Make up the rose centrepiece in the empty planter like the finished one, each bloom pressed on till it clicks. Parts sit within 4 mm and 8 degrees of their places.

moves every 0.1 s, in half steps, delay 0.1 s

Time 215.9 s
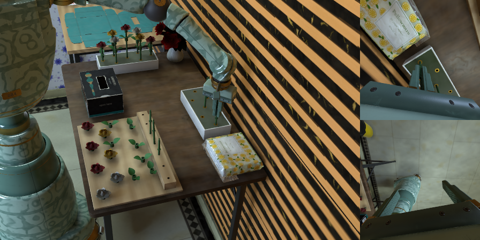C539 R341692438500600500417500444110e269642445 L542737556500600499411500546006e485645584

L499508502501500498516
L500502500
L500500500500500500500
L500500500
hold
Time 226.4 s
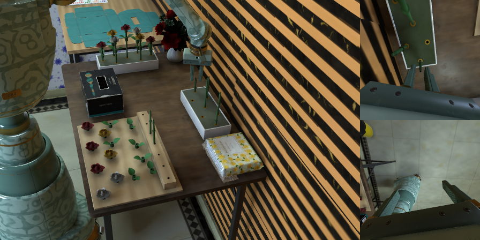C539 R341692438500600500417500444110e269643445 L524731609500600500400500509022e471630625

L466460447
L454470428501500503500
L447476418
L443482417
L443484417
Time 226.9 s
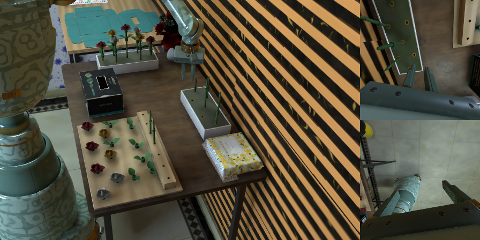C539 R341692438500600500417500444110e270643445 L513722593500600500400500509022e467626631

L444488415
L445488413
L444490415
L443492417
L446492416
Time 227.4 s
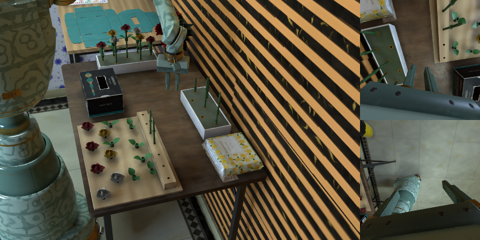C539 R341692438500600500417500444110e270643445 L498719570500600500400500509022e470626627

L446494416
L443498417
L446500420
L458502435
L470506455
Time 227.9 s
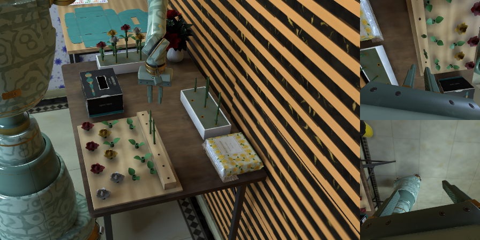C539 R341692438500600500417500444110e270643445 L484718548500600500400500509022e478631615

L483506477
L494502493500500500500
L500498500
hold
L500502500
L502520501
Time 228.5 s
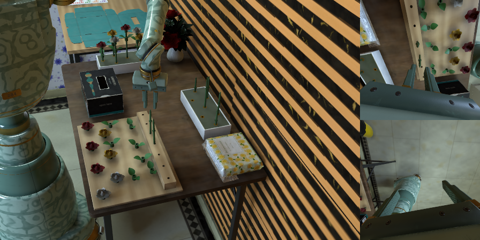C539 R341692438500600500417500444110e269643445 L481719543500600500400500508022e480634609

L501536503e506504483
L501546503
L500544500
L499534502
L499520502
